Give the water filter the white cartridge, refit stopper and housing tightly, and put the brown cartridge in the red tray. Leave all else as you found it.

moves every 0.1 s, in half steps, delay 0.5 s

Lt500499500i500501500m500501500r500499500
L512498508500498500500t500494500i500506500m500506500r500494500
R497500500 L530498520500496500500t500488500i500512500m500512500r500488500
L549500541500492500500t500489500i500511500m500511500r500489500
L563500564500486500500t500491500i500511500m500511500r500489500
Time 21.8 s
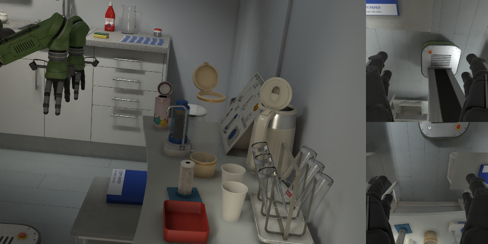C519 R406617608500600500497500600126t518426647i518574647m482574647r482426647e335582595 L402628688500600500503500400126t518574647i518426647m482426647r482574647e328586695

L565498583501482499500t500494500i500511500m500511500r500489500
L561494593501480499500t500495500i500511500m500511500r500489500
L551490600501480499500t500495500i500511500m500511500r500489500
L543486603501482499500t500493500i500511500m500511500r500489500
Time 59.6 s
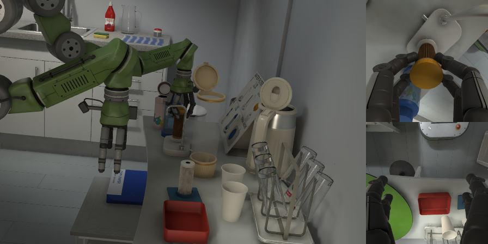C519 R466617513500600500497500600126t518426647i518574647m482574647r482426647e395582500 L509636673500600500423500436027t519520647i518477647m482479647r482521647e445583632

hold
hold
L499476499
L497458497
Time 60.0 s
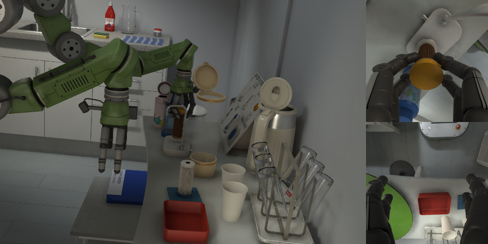C519 R466617513500600500497500600126t518426647i518574647m482574647r482426647e395582500 L509637673500600500423500436023t519518646i518479646m482480646r482518646e444583632

L493454496
L484462496500502500500
L464476491500508500500
L443492482499514501500
L430506467499522501500
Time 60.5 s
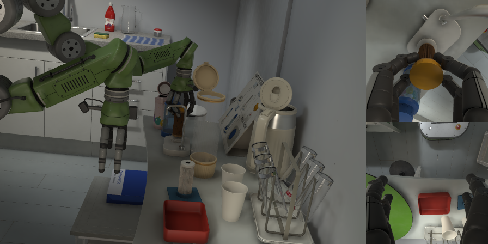C519 R466617513500600500497500600126t518426647i518574647m482574647r482426647e395582500 L509633673500600500423500436023t519518646i518479646m482480646r482518646e445582632

L428514454500530500500
L429518444500536503500
L432518441500538503500
L436520440499538501500
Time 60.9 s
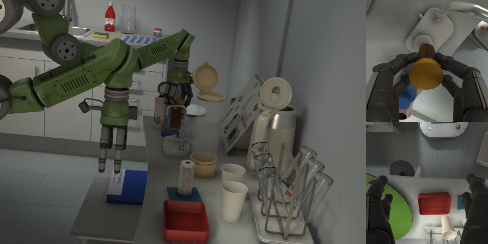C519 R466617513500600500497500600126t518426647i518574647m482574647r482426647e395582500 L502628671501600500419501441023t519518646i518479646m482480646r482518646e439583629

Re500502500 L440522441499536501500e438508452
Re500504500 L454524441500536503500e446504458
L468524437499538501500
L484520438499538501500
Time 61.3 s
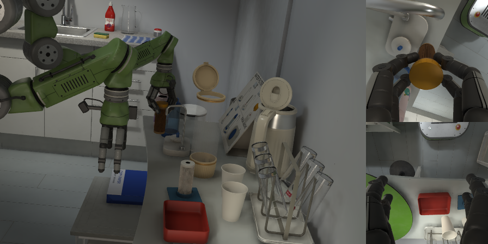C519 R466617513500600500497500600126t518426647i518574647m482574647r482426647e395582500 L487631661501600501407501463023t519518646i518479646m482480646r482518646e425590619

L499512436499536501500
L512508435500536500500
L521506434500536500500t499486495i501522491m501519493r501480493
L528504433499536501500i501522491m501519493r501480493
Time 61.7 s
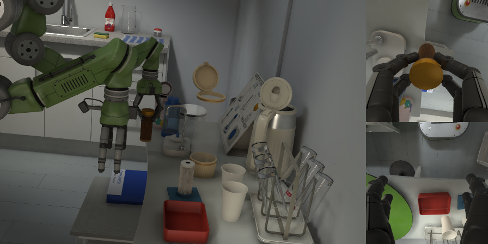C519 R466617513500600500497500600126t518426647i518574647m482574647r482426647e396583500 L477636648501600500401501490023t519518646i518479646m482480646r482518646e412593610

L536502432499538501500i501522491m501520492r501480492
L542500432499538499500i501522491m501519493r501480492
L547498432499536499500i501522491m501519493r501480492
L552498430499536499500i501522491m501519492r501480491
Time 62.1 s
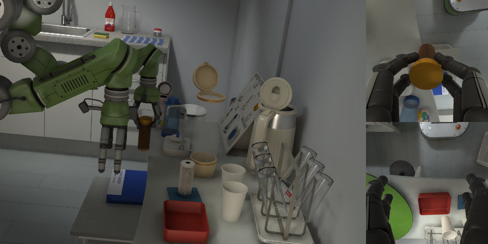C519 R466617513500600500497500600126t518426647i518574647m482574647r482426647e396583500 L479639634500600501402500517023t519518646i518479646m482480646r482518646e409594606

L556500432499536499500i501522491m501519492r501480491
L553502440499532499500i501522491m501519492r501480491
L544506453499524499500i501522491m501519492r501480492
L526516472500514497500i501522491m502519492r502480492
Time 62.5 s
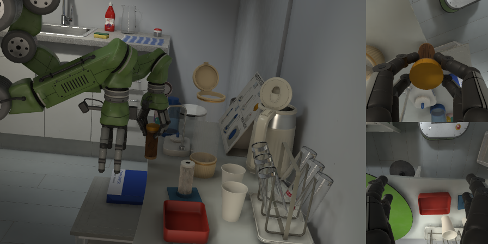C519 R466617513500600500497500600126t518426647i518574647m482574647r482426647e396583500 L488640619500600500410499544023t519518646i518479646m482481646r482518646e415593604

L509524487500506497500i502522491m502519493r502480492
L500526497499502499500i502522491m502519493r502480492
L497524500t498486494i502522491m502519493r502480492
L499514501i502522491m502519492r502480492
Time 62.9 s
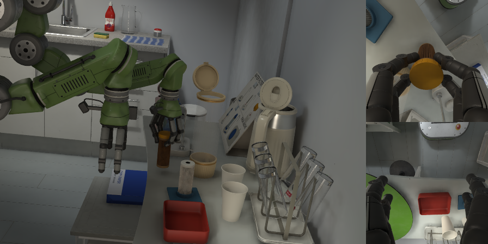C519 R466617513500600500497500600126t518426647i518574647m482574647r482426647e395583500 L500641606499600500423499564023t519518646i518479646m482481646r482518646e424592601

Li502522491m502519492r502480492
Li502522491m502519492r502480492
Li502522491m502519492r502480492
Lt499489496i501517494m501515495r501485495
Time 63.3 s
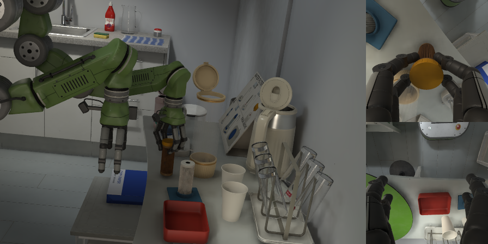C519 R466617513500600500497500600126t518426647i518574647m482574647r482426647e395583500 L501647604500600500425500566023t519518646i518479646m482480646r482518646e425594601

Lt500496499i500506499m500505499r500495499
Lt500501500i500499500m500499500r500501500
Lt500501500i500499500m500499500
Lt500502500i500499500m500498500r500501500
Lt500502500i500498500m500498500r500502500
Lt500506500i500495500m500494500r500507500
Lt499509500i500492500m500492500r500510500
Lt499507500m500494500r500509500
Li500498500m500497500r500504500
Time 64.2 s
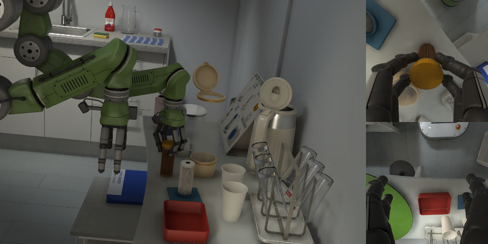C519 R466617513500600500497500600126t518426647i518574647m482574647r482426647e396583500 L501647604500600500425500566028t519521646i518477647m482478646r482520646e425594601

L497496500t500502500i500499500m500498500r500502500
L497480500t500504500i500497500m500495500r500504500
L500460500
L500444500i500497500m500497500
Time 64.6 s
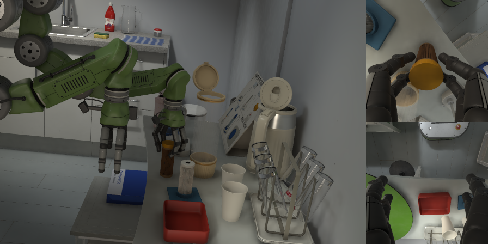C519 R466617513500600500497500600126t518426647i518574647m482574647r482426647e395583500 L501647604500600500425500566043t518529647i518470647m482471646r482529647e425595601

L497440497
L504450487
L512466473
L521476448
